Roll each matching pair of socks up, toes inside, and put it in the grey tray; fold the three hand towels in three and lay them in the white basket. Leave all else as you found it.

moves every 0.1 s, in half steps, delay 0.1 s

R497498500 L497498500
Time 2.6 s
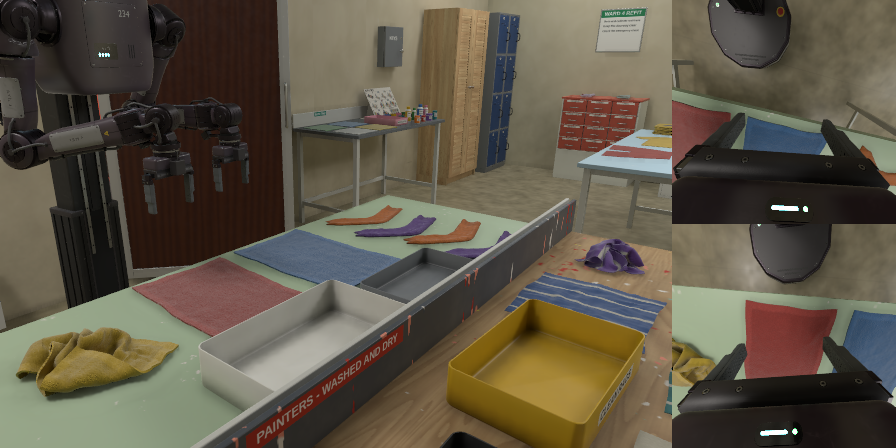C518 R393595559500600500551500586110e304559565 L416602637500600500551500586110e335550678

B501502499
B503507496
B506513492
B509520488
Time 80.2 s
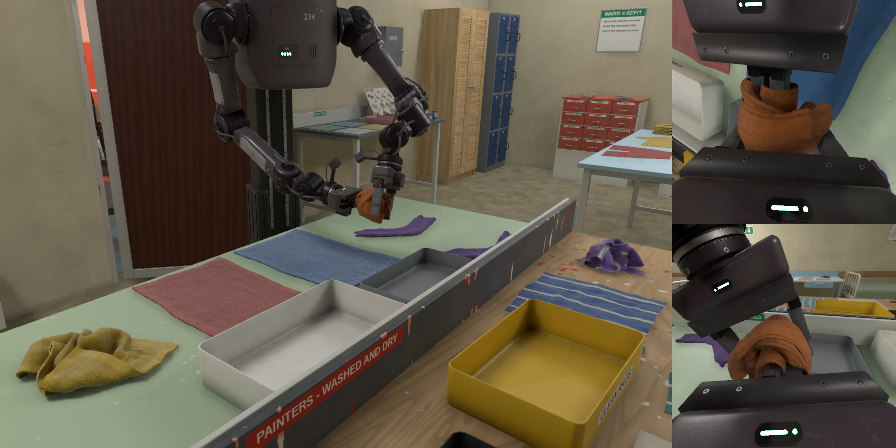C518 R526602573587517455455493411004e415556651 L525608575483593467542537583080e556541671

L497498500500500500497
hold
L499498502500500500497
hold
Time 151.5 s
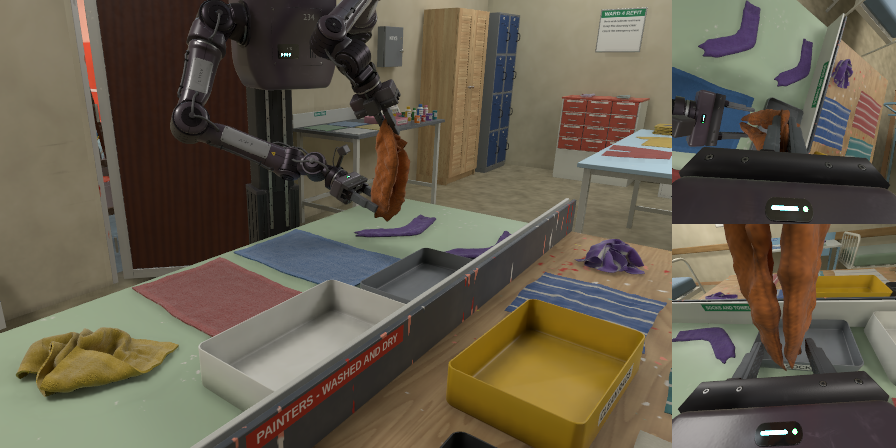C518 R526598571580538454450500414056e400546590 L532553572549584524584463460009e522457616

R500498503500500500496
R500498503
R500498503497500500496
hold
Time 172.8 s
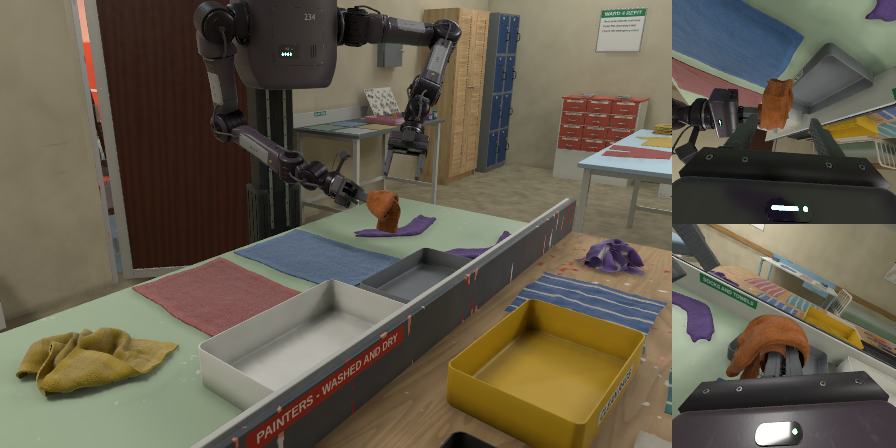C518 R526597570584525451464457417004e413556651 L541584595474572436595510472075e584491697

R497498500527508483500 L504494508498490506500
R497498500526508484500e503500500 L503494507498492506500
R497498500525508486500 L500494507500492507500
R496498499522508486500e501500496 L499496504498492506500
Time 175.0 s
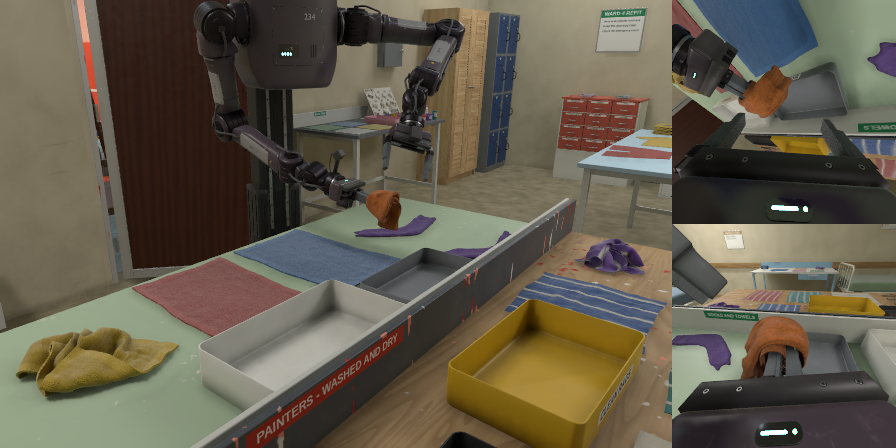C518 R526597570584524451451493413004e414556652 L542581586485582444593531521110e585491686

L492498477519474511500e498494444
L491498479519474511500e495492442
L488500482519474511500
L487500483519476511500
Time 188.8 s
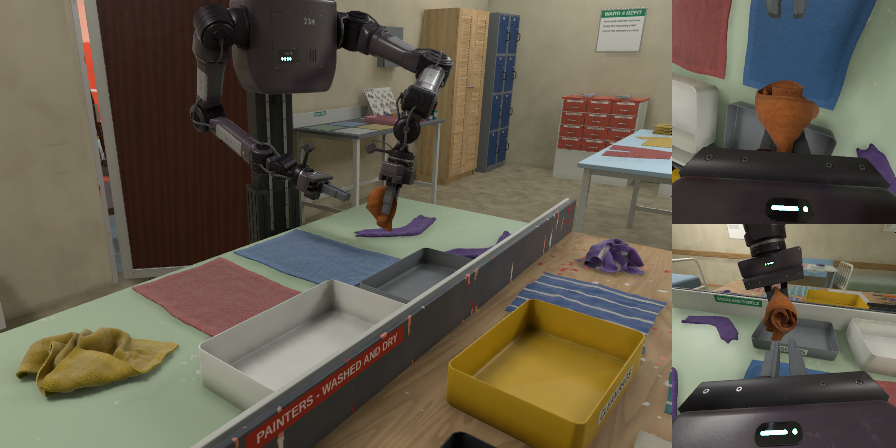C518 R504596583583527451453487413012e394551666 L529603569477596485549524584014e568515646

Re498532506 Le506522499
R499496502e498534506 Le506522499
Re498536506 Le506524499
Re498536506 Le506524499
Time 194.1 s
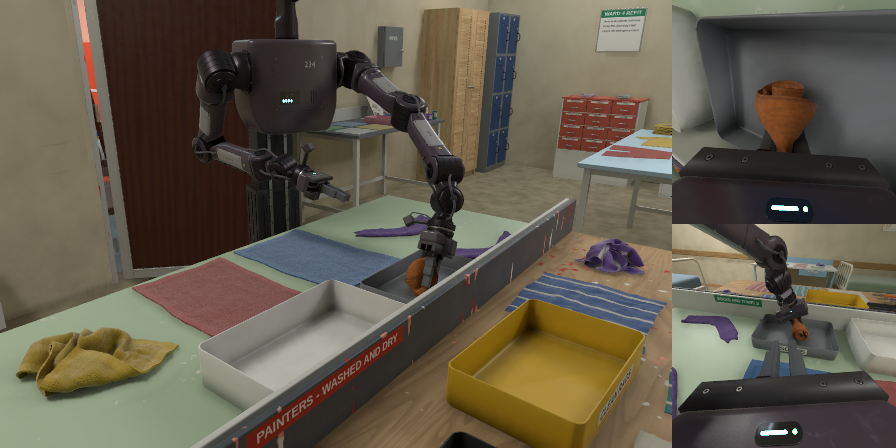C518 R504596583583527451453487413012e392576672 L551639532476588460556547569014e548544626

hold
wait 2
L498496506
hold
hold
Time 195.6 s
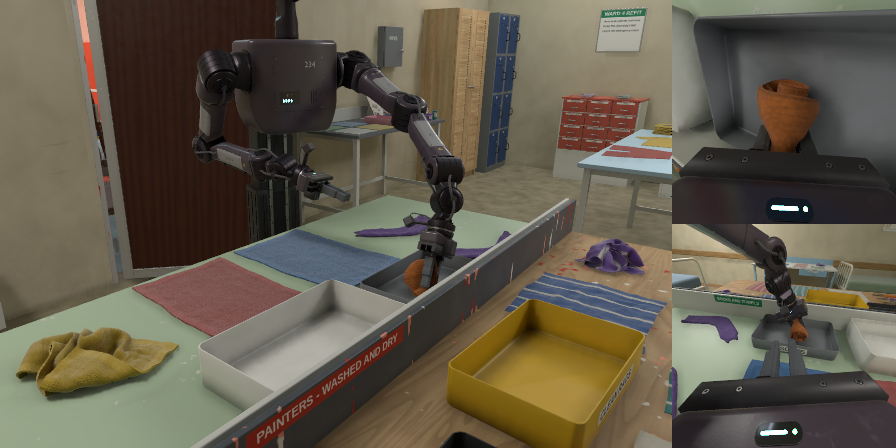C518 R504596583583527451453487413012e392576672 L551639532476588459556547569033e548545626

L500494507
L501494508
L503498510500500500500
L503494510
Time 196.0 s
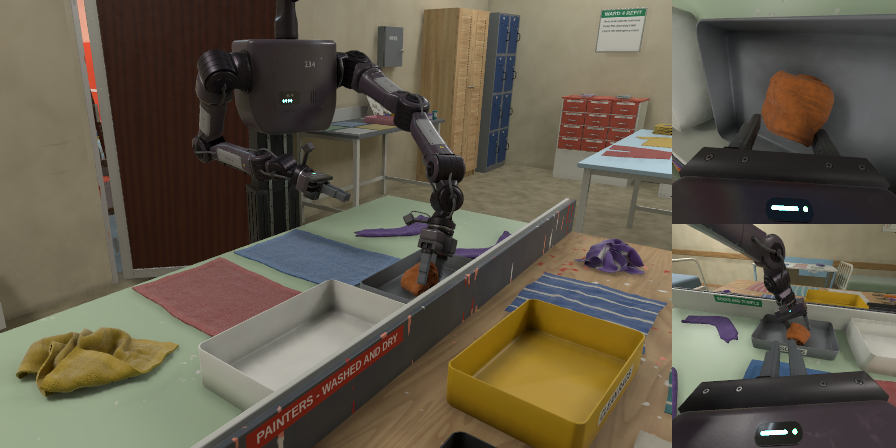C518 R504596583583527451453487413012e392576672 L551638533476588459556547569066e550544628

L503490512
L504484515
L506476519
L511466525
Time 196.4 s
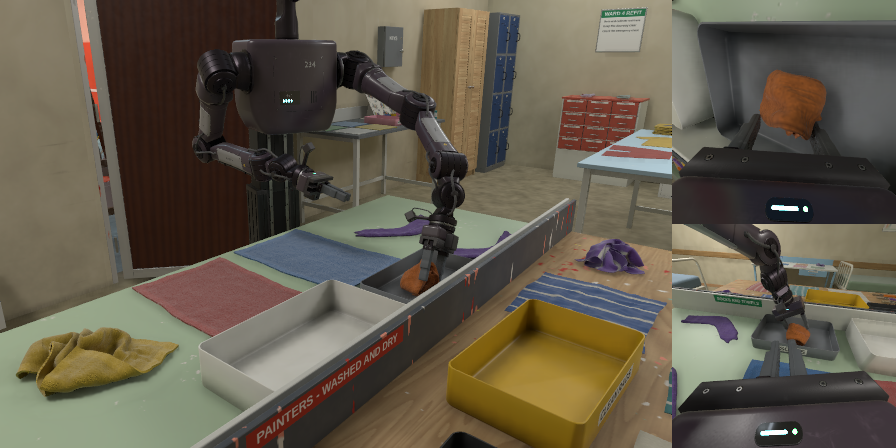C518 R504596583583527451453487413012e392576672 L552636535476588459556547569066e555544631

L513456529
L515444533
L519434536
L519426538e544466544
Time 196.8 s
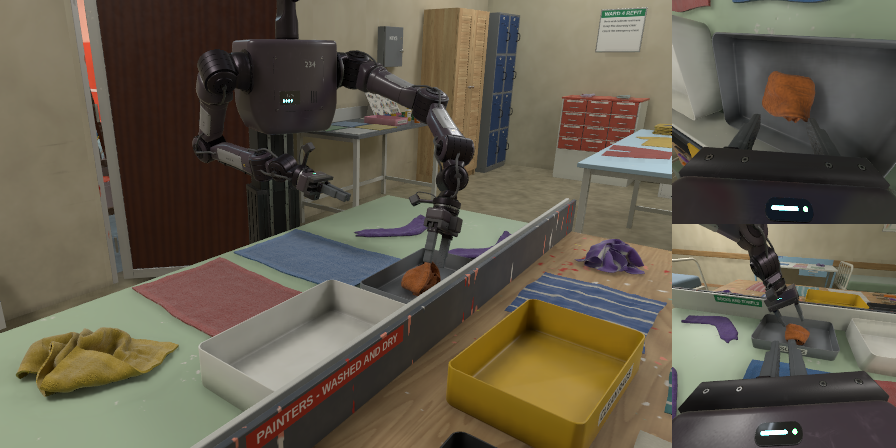C518 R504596583583527451453487413012e392576672 L556625542476588459556547568066e566540640

L517426537e538464540
L510454524e521478522
L501484508
hold
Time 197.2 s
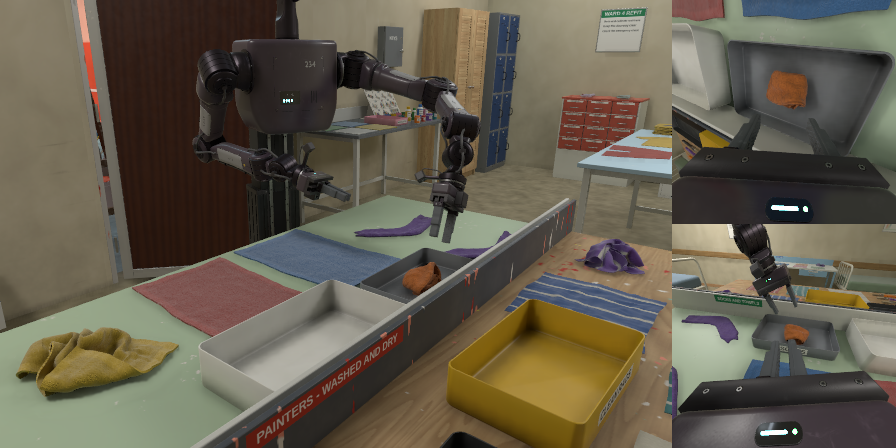C518 R504596584583527451453487413012e392576672 L560613548476588459556547568066e574534649

hold
hold
hold
L497500500
hold
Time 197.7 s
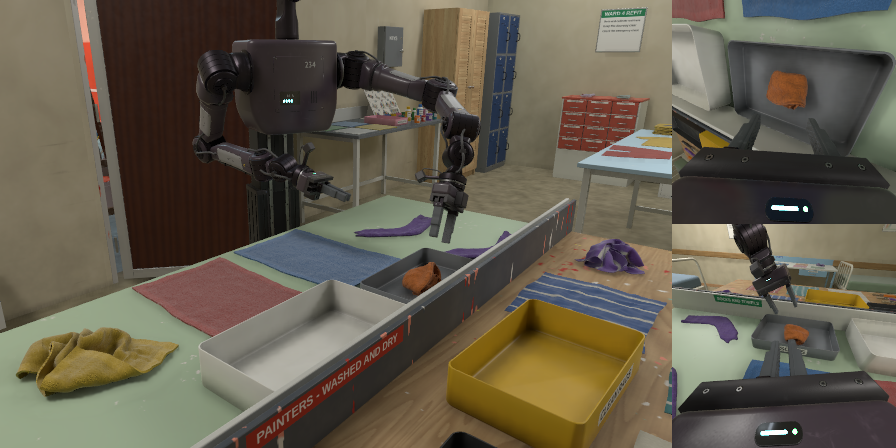C518 R504596583583527451453487413012e392576672 L559613548476588459556547568066e574534649

hold
hold
R499498502465488521540 L506498512500500500495
R499498502428476542540 L517496525501498498500
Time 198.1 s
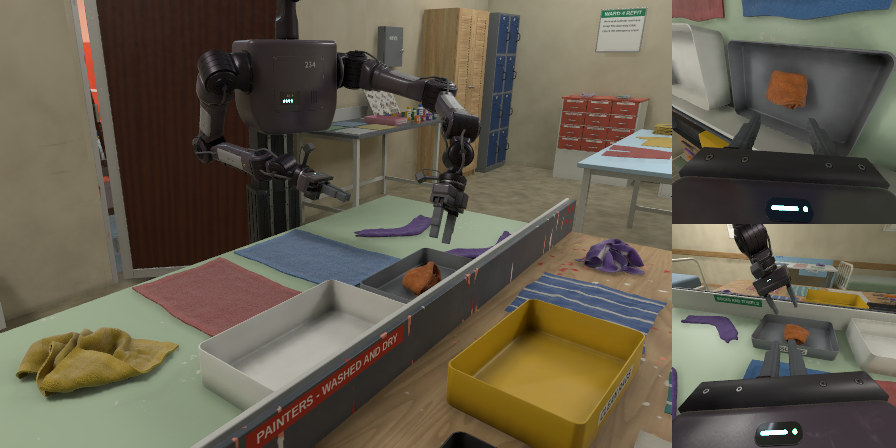C518 R504596583583527451453487413012e392576672 L560614547476588459556547568066e574534648

R497498500416472548540 L528496540502496497500
R496500502416472548540 L538498550505496496495
R497498500416472548540 L545498557505496496500
R499498502418472549540 L547496558505496496500
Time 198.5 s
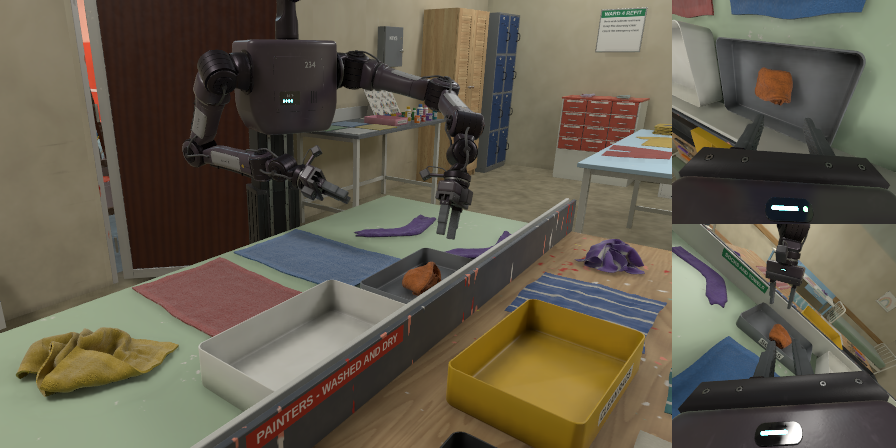C518 R504596583583527452484428432030e385578663 L566613555479589461555544571056e577533655

R499500502418472549536 L547498561506496495500e517484537
R497500500416474548500 L548498560506496495500
R497498500416474548500 L548496560506496495500
R496498502418472549500 L547498561505496496500
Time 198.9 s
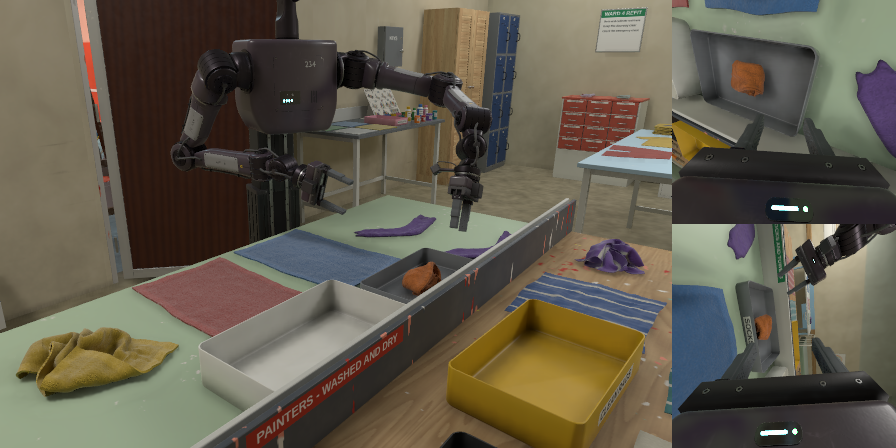C518 R504596583583527451525404490080e379579654 L577613568483592464554539574056e581530665

R497498500418472549500 L545500560505496496500
R497500500416472548500 L547500558506496495500
R497500500416472548500 L547498558505496494500
R497498500416472548500 L548498560506496495500
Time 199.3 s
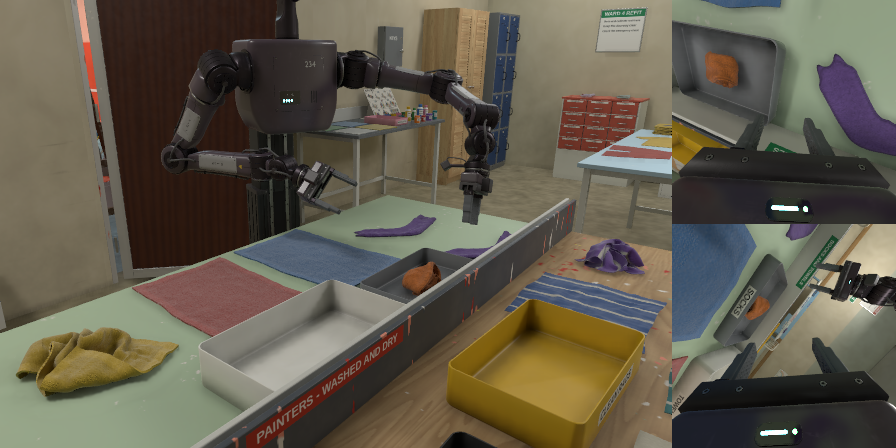C518 R504596583583527452553433553080e374580644 L588613581487594467553534577056e584529675

R497498500416474548500 L548500560505496496500
R497500500418474549500 L548500557505496496500
R499500502418472549500 L547504561508496496500e502488524
R499498502416472548500 L547508561508496496500e502488521
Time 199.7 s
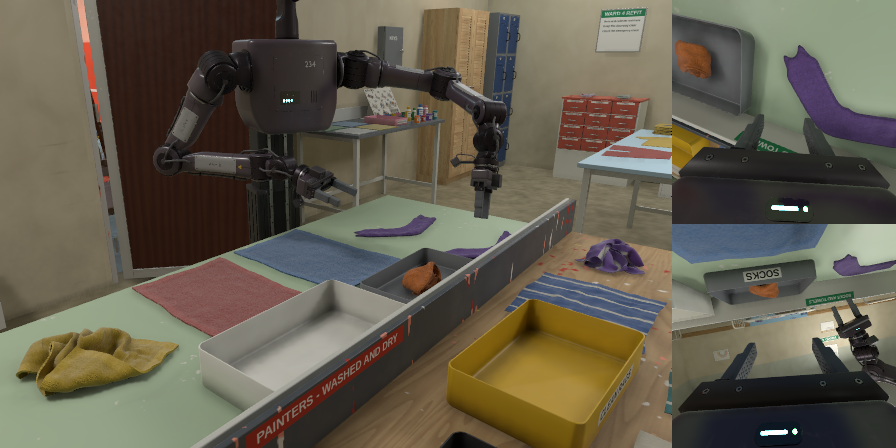C518 R504596583583527451551500586080e371579634 L599614594491595471552530580056e585527683

R497498500416472548500 L548510560507496497500
R496498502416472548500 L548512560507496497500
R496498502416474548500 L548514560507496497500
R497498500416474548500 L547516558508498496500
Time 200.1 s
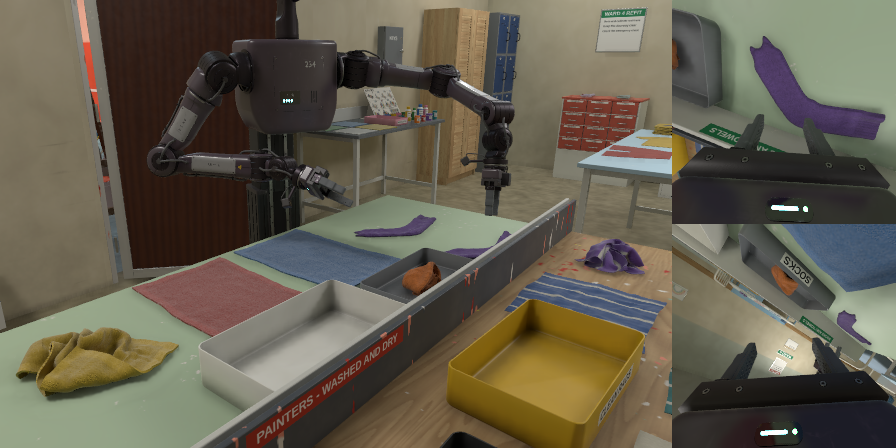C518 R504596583583527452520567572080e370578625 L610616607494597476550524583056e585525688

R497500500418472549500 L547518558506498495500
R497500500418472549500 L548520557505496496500
R497498500416474548500 L546522556507496497500
R497498500416474548500 L546524553508496496500
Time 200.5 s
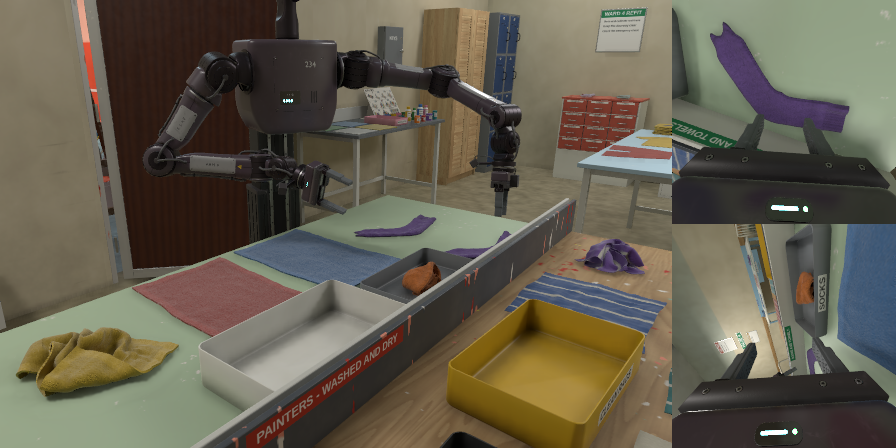C518 R504596583583528452478596517080e369577617 L622621620497598480548519585056e585526691

R497500500416472548500 L544526549507498497500
R499500502416472548500 L542528545507498497500
R497498500415472549500 L537532541
R497498500418472549500 L533534536504500498500
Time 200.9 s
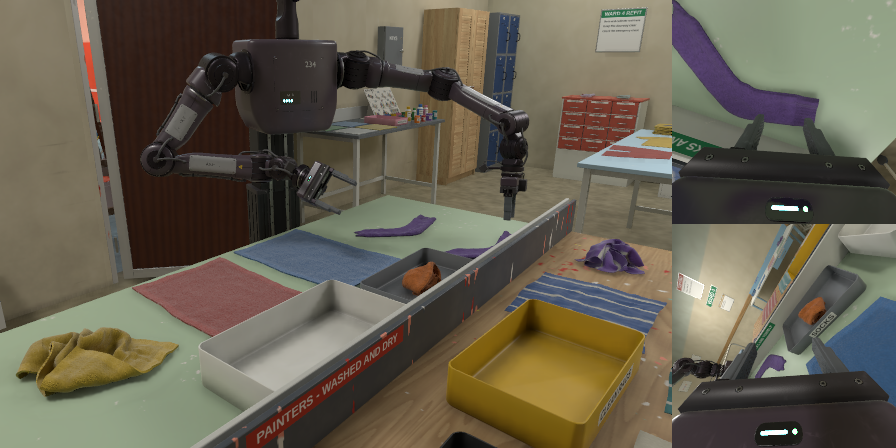C518 R504596583583527451449571452080e370576611 L632627631499599486547513587056e584528689

R497498500418472549500 L524526525
R497500500423474545500 L514516515503500500500
R497498500451484526500
hold
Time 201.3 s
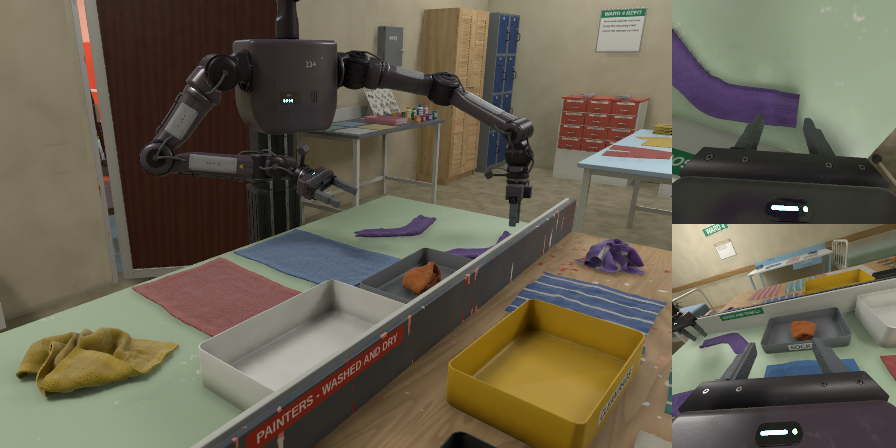C518 R504596583583528452448508415080e371574605 L638634637499599488547511588056e584531685

R498498503497500500500
hold
R497500500 L499498502
hold
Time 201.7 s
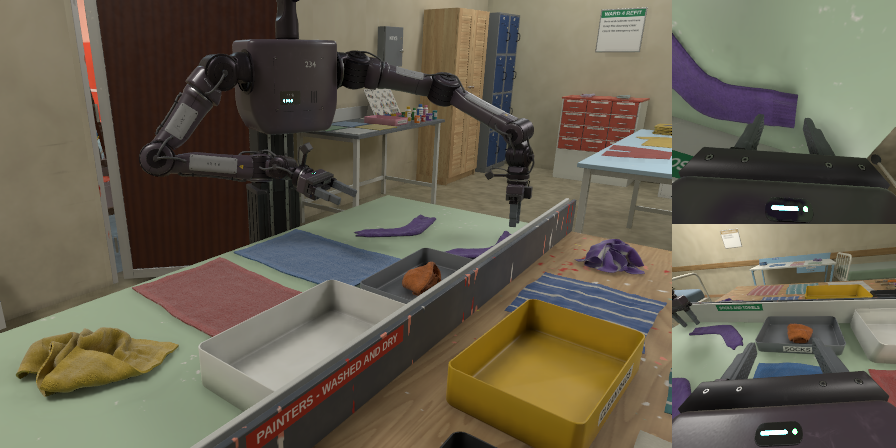C518 R504596584583527451450500414080e371574605 L638634637499599488547511588056e584531685

hold
hold
hold
L494502501
L494508498501500498500
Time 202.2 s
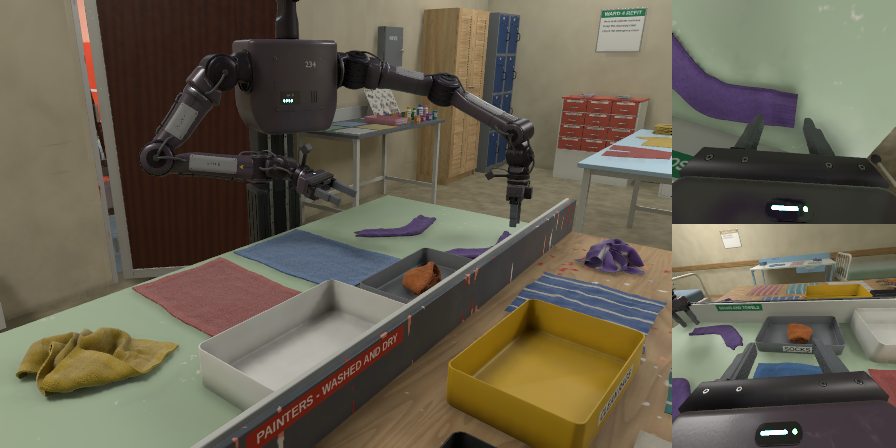C518 R504596583583527451450500414080e371574605 L638634637499599488547511588056e584531684

L492516497503500500500e499504477
L492522497504500501500
L494524495504500498500
L494526498504500498500
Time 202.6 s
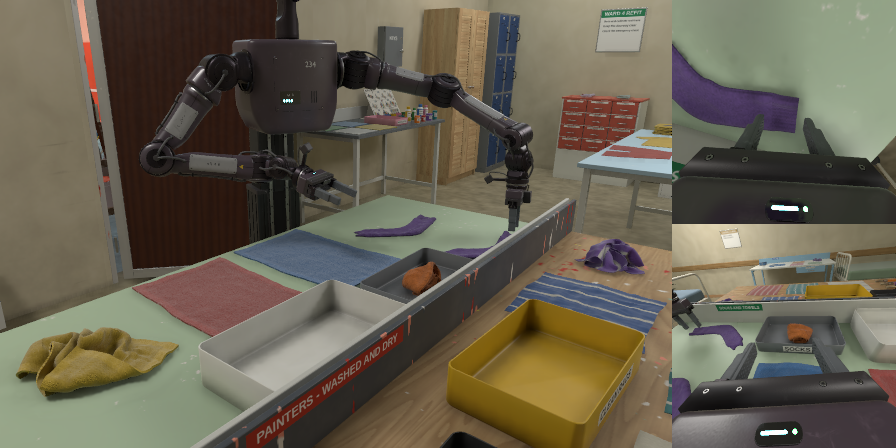C518 R504596583583527451450500414080e371574605 L638638636499600490547509588056e584533681

L496524499
L496520502
L496514502
L496508502
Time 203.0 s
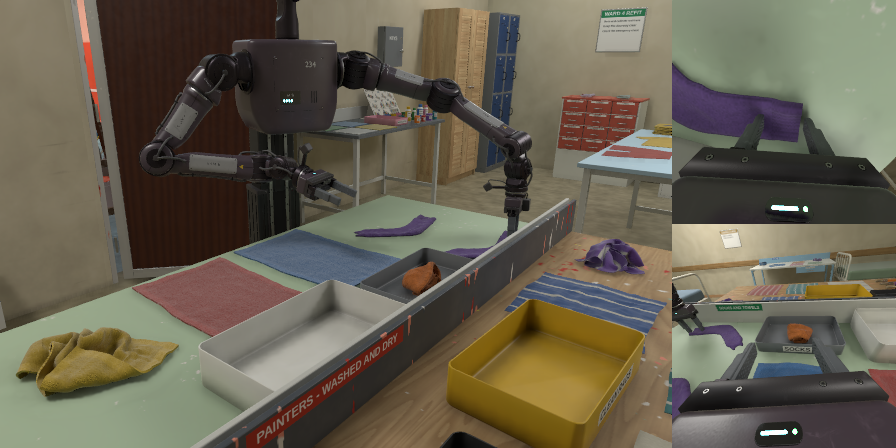C518 R504596583583527451450500414080e371574605 L637643636500600492547507588056e582536677

hold
R499500502 L497504500
hold
hold
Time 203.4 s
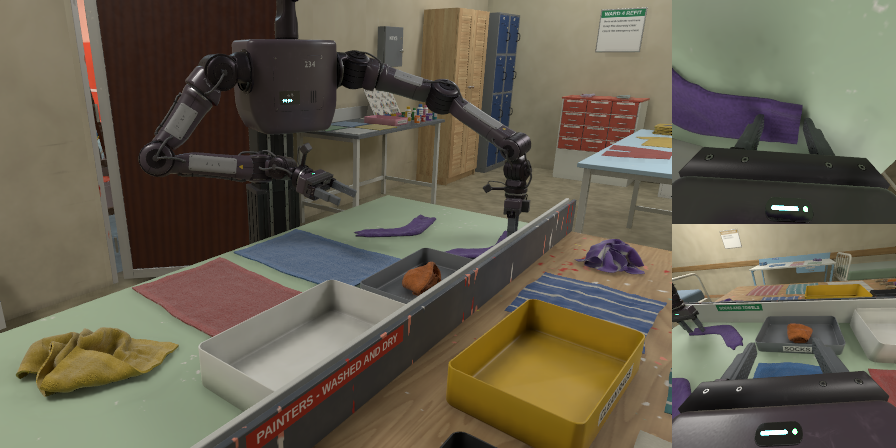C518 R504596583583527451450500414080e371574605 L637644636500600492547507588056e582537676

L497504500500502500496
hold
hold
L496502499497500500496
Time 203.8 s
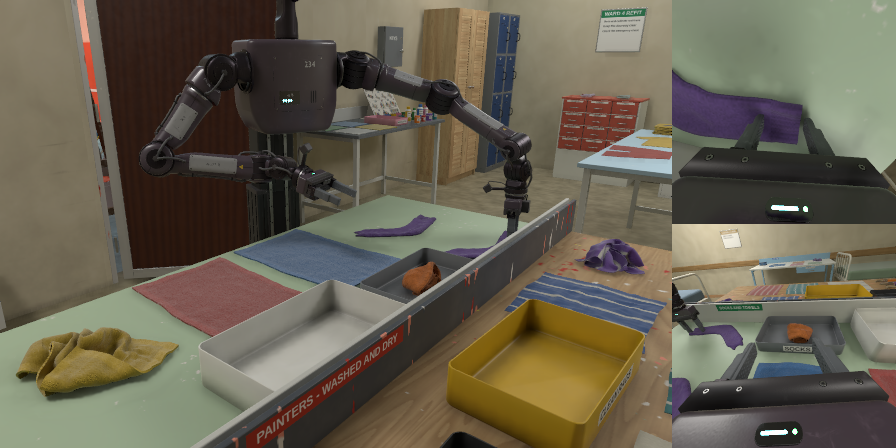C518 R504596583583527451450500414080e371574605 L637644636501600494547505588054e582537675

hold
L494502495496500502496
hold
L494502495497500500496
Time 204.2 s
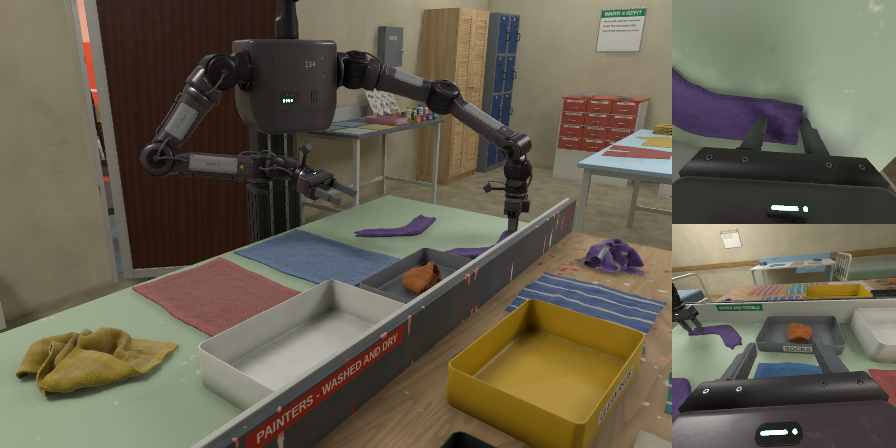C518 R504596584583527451450500414080e371574605 L638644636500600493547506588047e582537676

hold
L494502495497502500496
hold
L494502495499500502496
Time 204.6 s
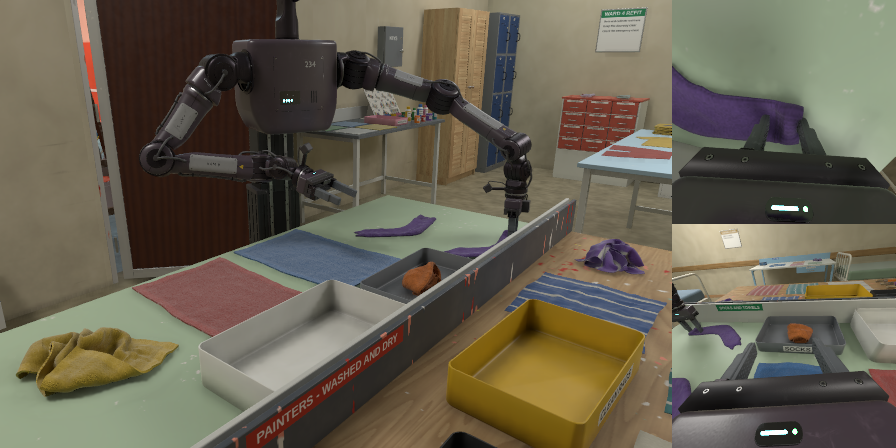C518 R504596584583527451450500414080e371574605 L638644637501600493547506588041e582537676

hold
L494502495497500500496
hold
L494502495497500500496
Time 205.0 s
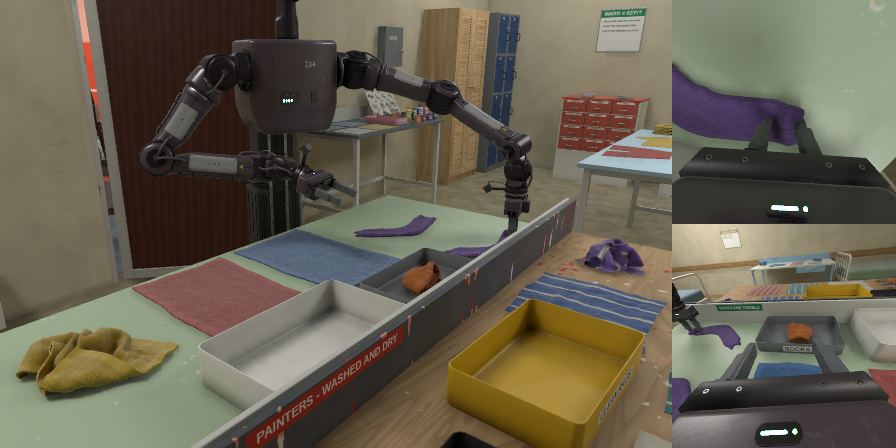C518 R504596583583527451450500414080e371574605 L637644636501600493547506588034e582537676

hold
L494502495499502502496
hold
L495502496497500500496
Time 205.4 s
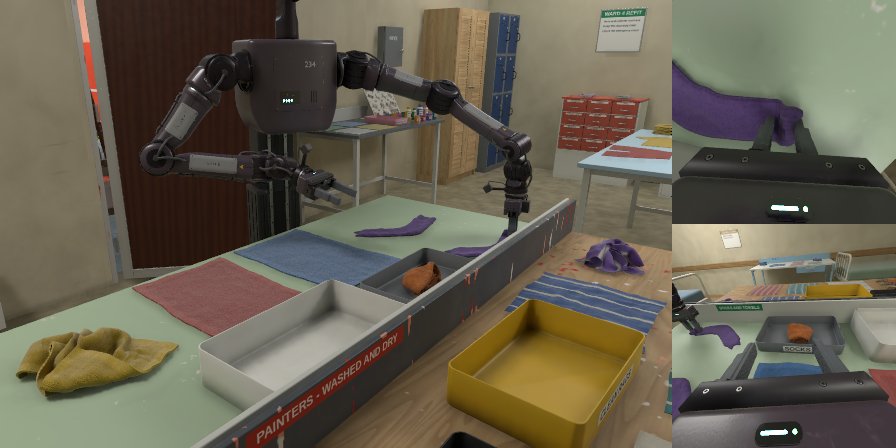C518 R504596584583527451450500414080e371574605 L637644636500600493547506588027e582537676

hold
L496502499500500500496
L496502499500500500500
L496502499500500500496
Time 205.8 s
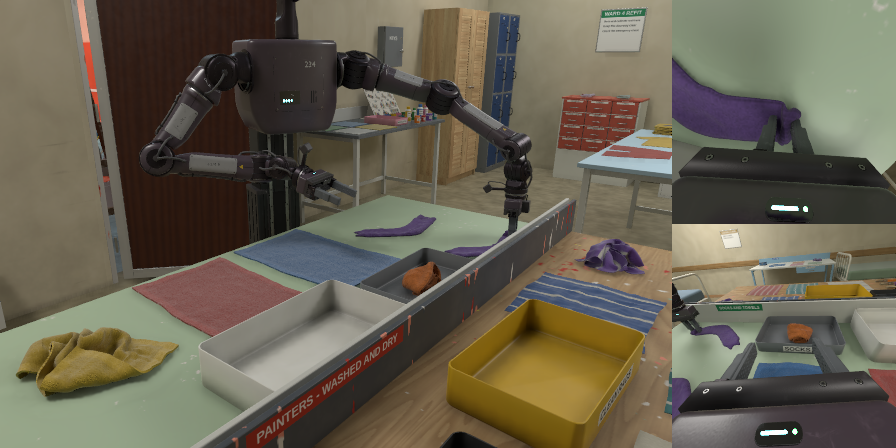C518 R504596583583527451450500414080e371574605 L637644636500600493547506588020e582537676

hold
L498502503500500500496
hold
L498502503500500500497
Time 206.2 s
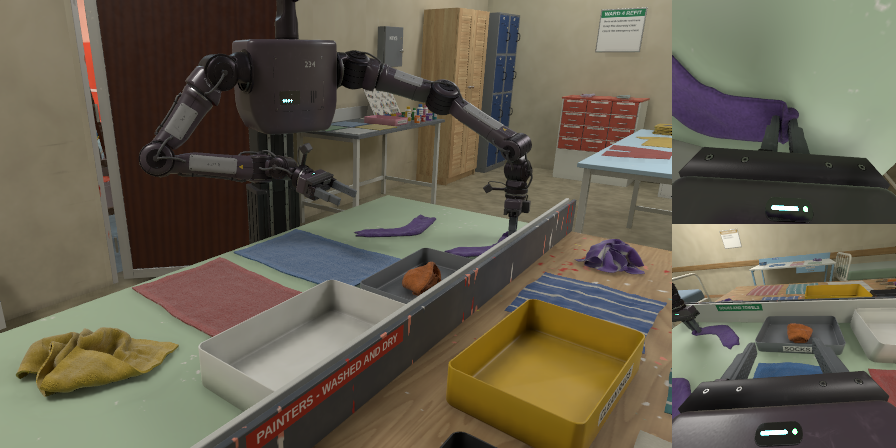C518 R504596583583527451449500414080e371574605 L637644635500600492547507588012e582537675

hold
L498502503501500498497
hold
L496502505500500500497
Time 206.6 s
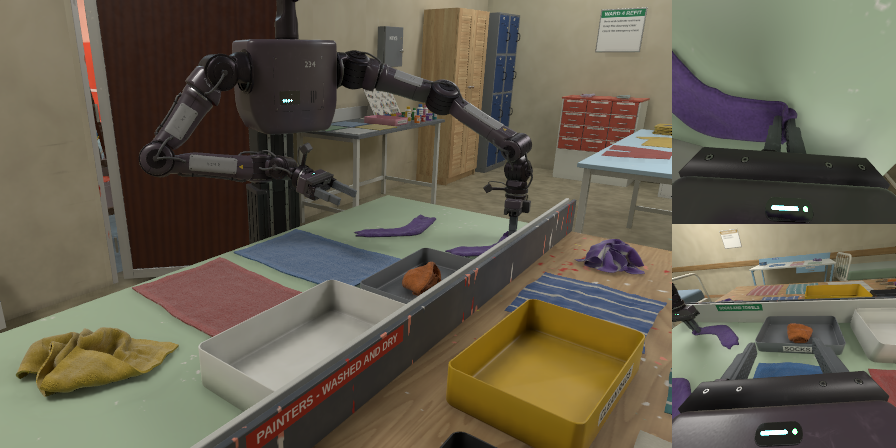C518 R504596583583527451450500414080e371574605 L637644635500600492548507588006e582537675

hold
hold
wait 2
L498502503501500498506
hold
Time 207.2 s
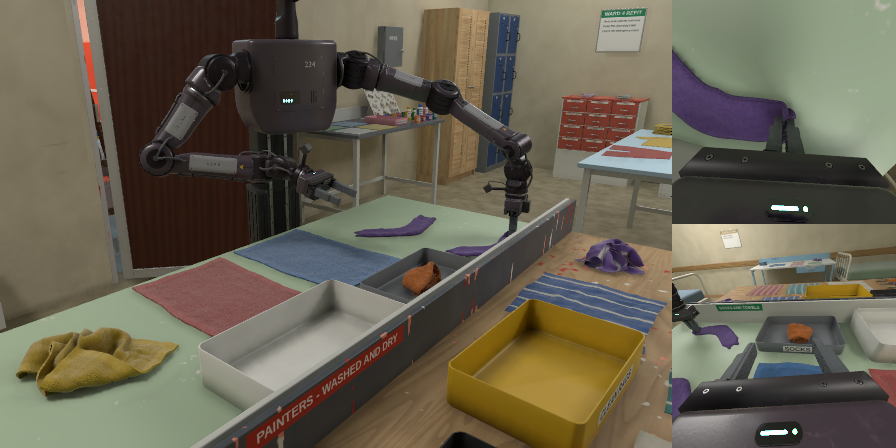C518 R504596583583527451450500414080e371574605 L637644635500600492548508588004e582537676

hold
hold
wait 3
Re503494492 L496498505
Re504488495 L496490505e497492493
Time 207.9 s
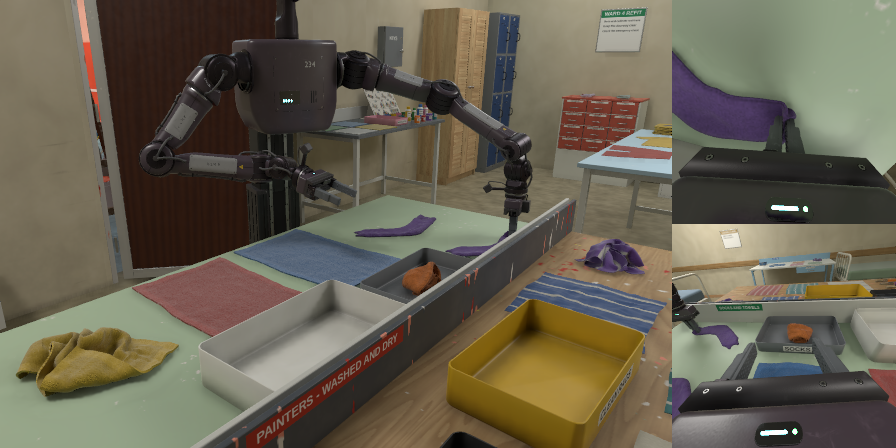C518 R504596583583527451450500414080e371574605 L637644635500600492548507588004e582537676

R497500500e503484500 L498482503e499484492
Re503480502 L497474500e499478492
Re505476504 L497468500e497476493
Re505474504 L496466502e497472493
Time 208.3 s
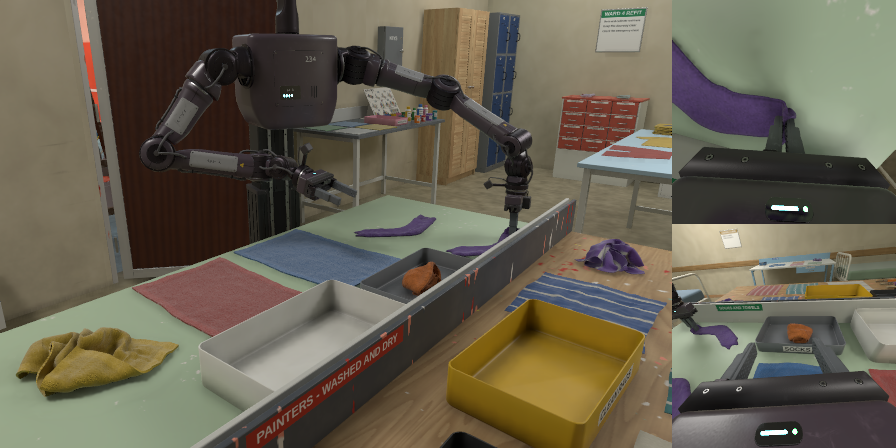C518 R504596583583527451449500414080e372570605 L637640636500600492548507588004e582533676

Re508472503 L496464502e499468492
Re509470504 L497458500e499464492
Re509468504 L494456501e497462493
Re509466504 L494456501e497462493
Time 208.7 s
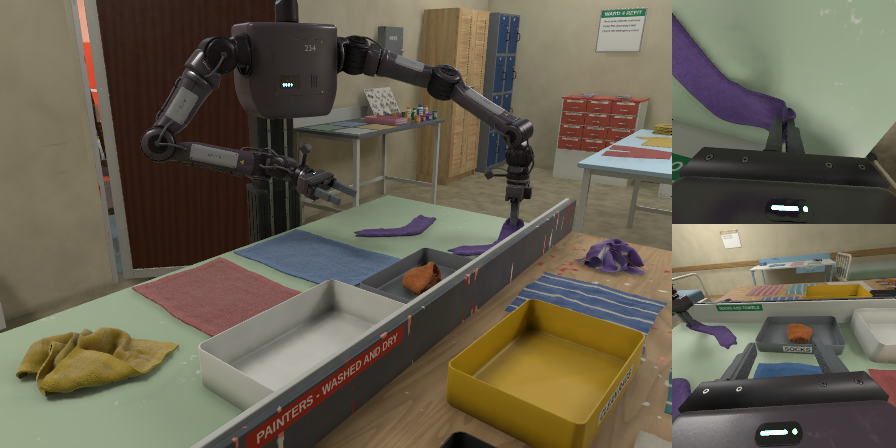C518 R504596583583527451449500414080e373564606 L637632636500600492548507588004e582526676

Re511468505 L496456502e499462492
Re511468505 L496456502e499462492
Re513468507 L496458502e497462490
Re513470507 L496460502e497464490
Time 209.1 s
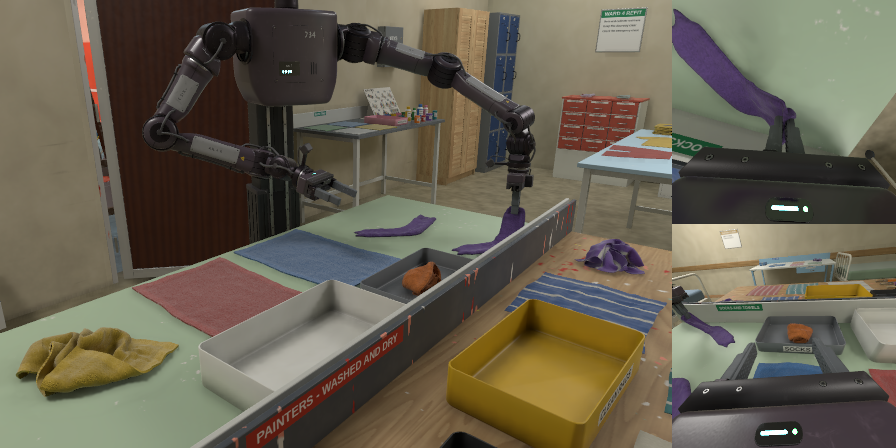C518 R504596583583527451450500414080e374556607 L637623636500600492548507588004e582516676

Re511474505 L496464499e497468490
Re509478504 L497466500e499472492
Re510480503 L497470500e499476492
Re509484501 L496476502e497482493
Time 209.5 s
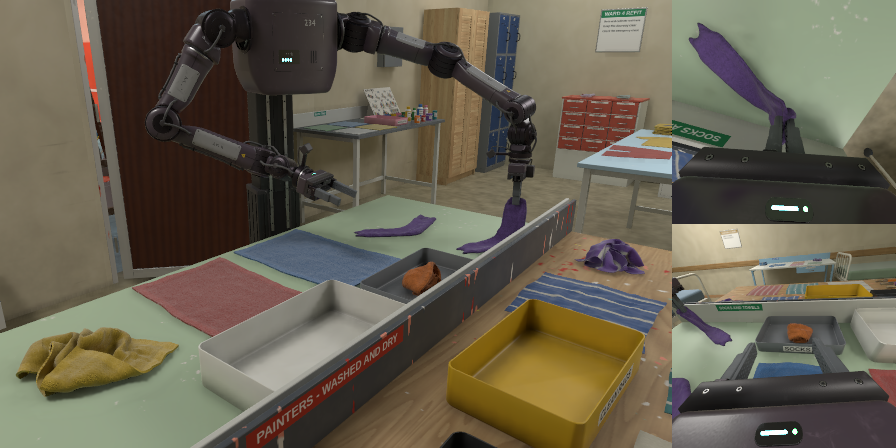C518 R504596583583527451450500414080e376550609 L637616636500600492548507588004e582508676

R497496500 L496482502e497488493
L496486502e499492494
hold
hold
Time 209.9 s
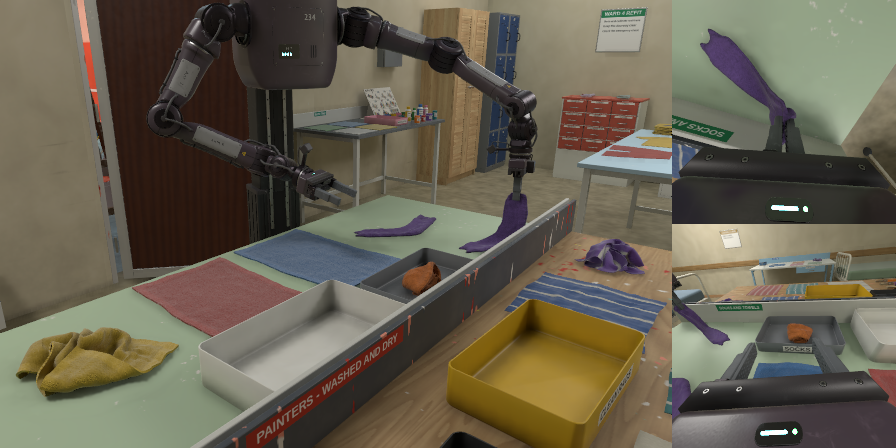C518 R504596583583527451450500414080e377547609 L637613636500600492548507588004e582505676

hold
L490480497497500500500
L481464492494500501500
L471448486490500503500
L462434480486498505500
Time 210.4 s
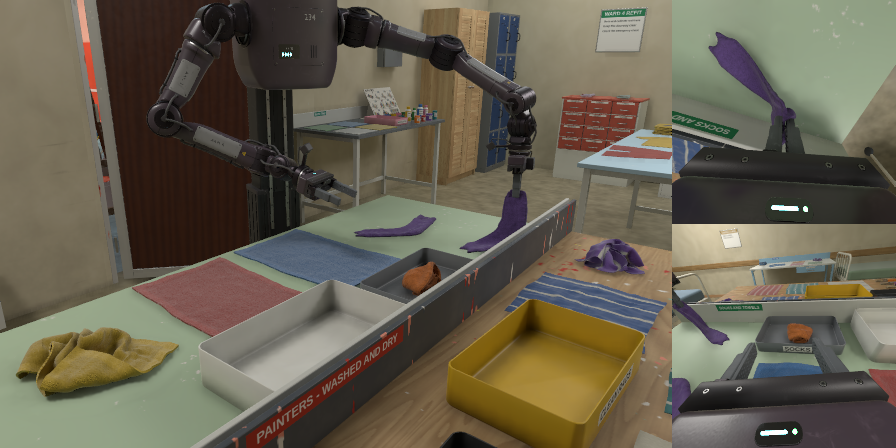C518 R504596583583527451450500414080e377547609 L636609635500600490548509588004e583502681

L455426480485498507500
L449428478485500507500
L446430478485500507500
L445436480485500507500
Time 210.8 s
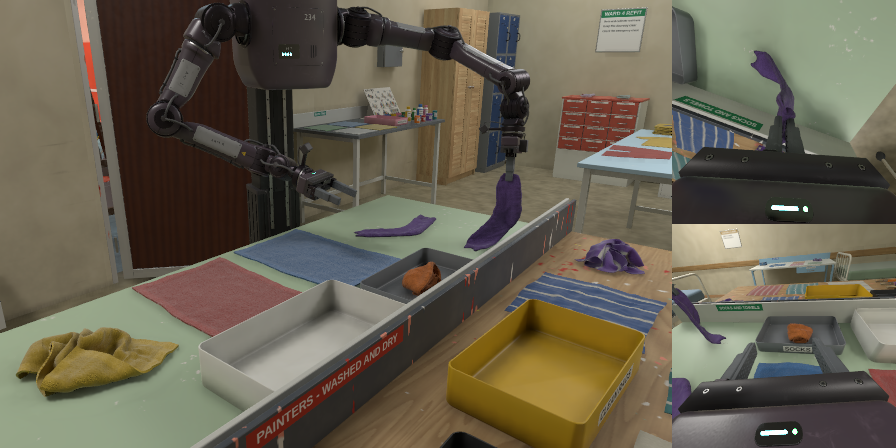C518 R504596584583527451450500414080e377547609 L627594630496598480546520586004e584495695

L443442483484500505500
L440448484484500505500
L437456484485502507500
L433460486489502509500
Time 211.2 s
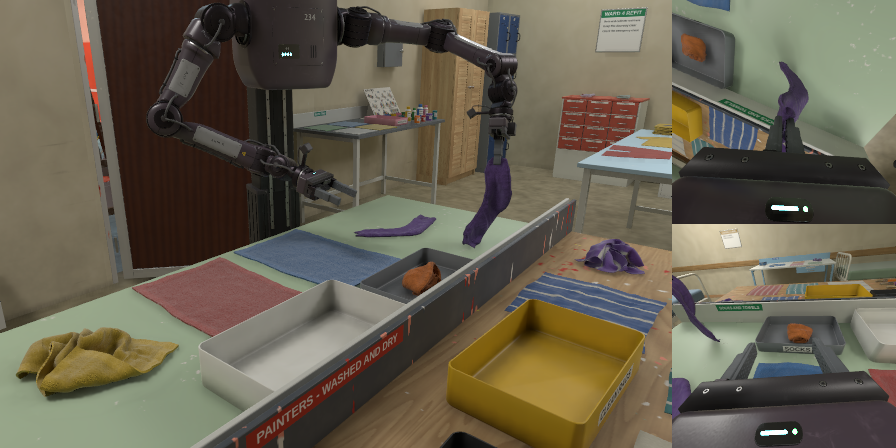C518 R504596583583527451450500414080e377547609 L615582626493595469545531584004e582489707

L428462487490502510500
L424464489490502510500
L420464491490502510500
L416466493490502510500
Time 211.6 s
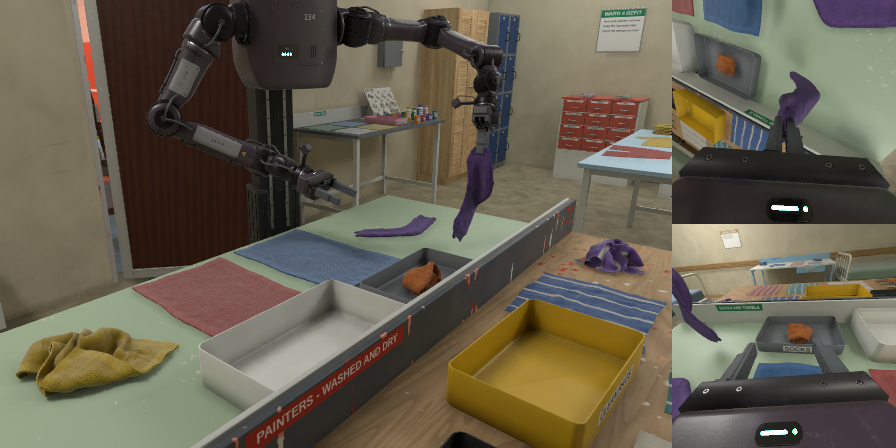C518 R504596583583527451450500414080e378547609 L600574623486591461544541580004e579486714

L411470497490502510500
L410474499490502510500
L410478504490502510500
L414482507490502510500
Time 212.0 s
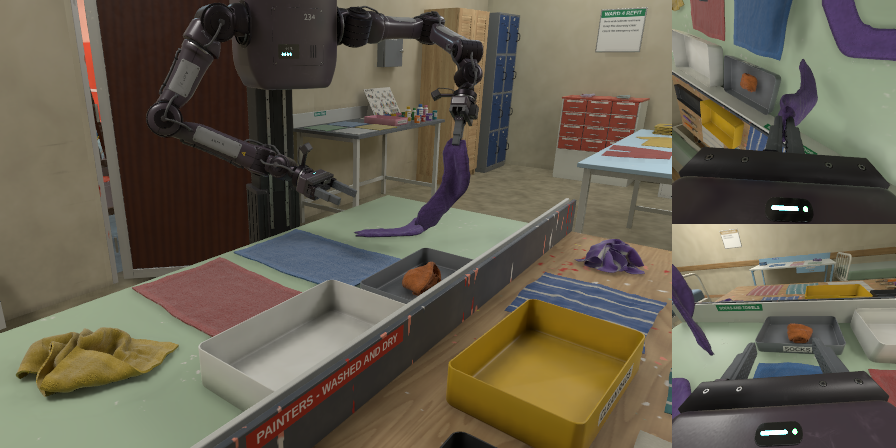C518 R504596583583527451450500414080e378547609 L581567622479587455541550576004e576483722

L416488511490504510500e483494530
L416494513492504511500
L418496517495504511500
L418500522497506510500
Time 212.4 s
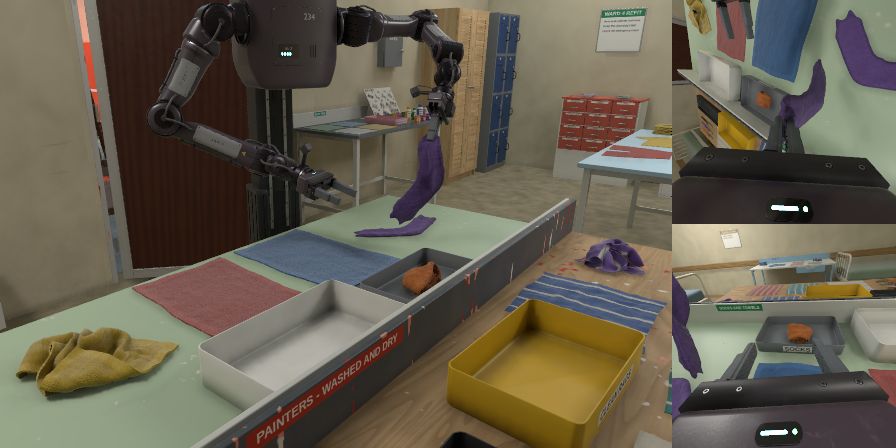C518 R504596583583527451450500414080e378547609 L563565624471582450539558572004e572481728

L418502525497508510500
L420504526499508509500
L424506526499506509500
L432506525499504509500
